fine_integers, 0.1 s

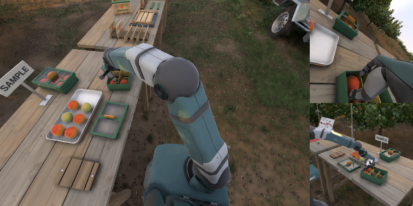R 459 531 76, 5 -4 -100, 55 84 0, 31, tips 15 14 125, 15 77 125, 6 43 65. Base. Camera 9 186 594, 53 9 -84, 17 -98 0
45905,53150,7618,8761,29545,-352,3105,1516,1418,12456,1477,7706,12529,614,4340,6499,0,0,0

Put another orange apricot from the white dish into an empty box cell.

46025,53093,10298,8755,29542,-320,4115,1516,718,12456,1477,8606,12529,614,4340,6899,2,0,0
